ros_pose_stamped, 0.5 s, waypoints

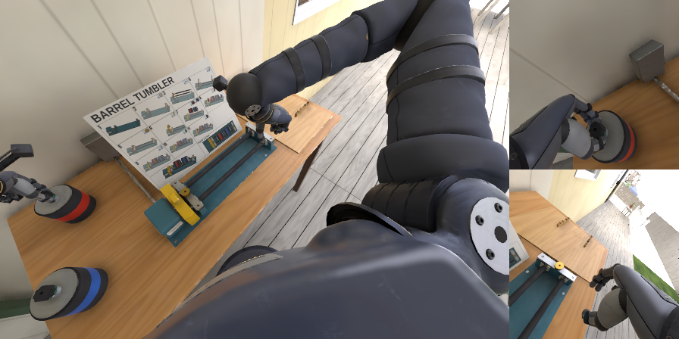R 426 -226 1016, 0 0 -100, 38 -92 0, 42, tips 15 18 124, 23 75 125, 6 75 125, -10 40 66, -22 39 60. L 541 432 958, -1 0 -100, -84 -54 1, 21, tips 16 -24 124, 24 -60 126, 6 -60 124, -10 -40 64, -21 -39 57. Base. Camera 111 -29 1407, 47 -22 -85, -43 -90 0
right_pose: {position: {x: 0.4263, y: -0.2257, z: 1.0161}, orientation: {x: -0.981, y: -0.195, z: 0.002, w: 0.001}}
right_gripper: {position: 0.0419}
right_thumb: {thumb_x: 0.0149, thumb_y: 0.0184, thumb_z: 0.1243}
right_index: {index_x: 0.0233, index_y: 0.0752, index_z: 0.1250}
right_middle: {middle_x: 0.0062, middle_y: 0.0754, middle_z: 0.1253}
right_ring: {ring_x: -0.0098, ring_y: 0.0401, ring_z: 0.0657}
right_little: {little_x: -0.0215, little_y: 0.0386, little_z: 0.0596}
left_pose: {position: {x: 0.5410, y: 0.4318, z: 0.9580}, orientation: {x: 0.878, y: -0.479, z: -0.003, w: 0.001}}
left_gripper: {position: 0.0212}
left_thumb: {thumb_x: 0.0164, thumb_y: -0.0241, thumb_z: 0.1242}
left_index: {index_x: 0.0240, index_y: -0.0604, index_z: 0.1260}
left_middle: {middle_x: 0.0058, middle_y: -0.0602, middle_z: 0.1245}
left_ring: {ring_x: -0.0095, ring_y: -0.0402, ring_z: 0.0636}
left_little: {little_x: -0.0212, little_y: -0.0392, little_z: 0.0574}
base: {forward: 0.0000, left: 0.0000, turn_left: 0.000}

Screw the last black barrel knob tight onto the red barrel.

right_pose: {position: {x: 0.4266, y: -0.2256, z: 1.0159}, orientation: {x: -0.980, y: -0.197, z: 0.001, w: 0.000}}
right_gripper: {position: 0.0418}
right_thumb: {thumb_x: 0.0149, thumb_y: 0.0186, thumb_z: 0.1243}
right_index: {index_x: 0.0234, index_y: 0.0760, index_z: 0.1256}
right_middle: {middle_x: 0.0062, middle_y: 0.0750, middle_z: 0.1252}
right_ring: {ring_x: -0.0098, ring_y: 0.0401, ring_z: 0.0651}
right_little: {little_x: -0.0211, little_y: 0.0387, little_z: 0.0590}
left_pose: {position: {x: 0.5394, y: 0.4313, z: 0.9569}, orientation: {x: 0.619, y: -0.786, z: -0.001, w: -0.001}}
left_gripper: {position: 0.0062}
left_thumb: {thumb_x: 0.0177, thumb_y: -0.0543, thumb_z: 0.1137}
left_index: {index_x: 0.0205, index_y: -0.0422, index_z: 0.1190}
left_middle: {middle_x: 0.0055, middle_y: -0.0478, middle_z: 0.1190}
left_ring: {ring_x: -0.0095, ring_y: -0.0402, ring_z: 0.0588}
left_little: {little_x: -0.0208, little_y: -0.0393, little_z: 0.0546}
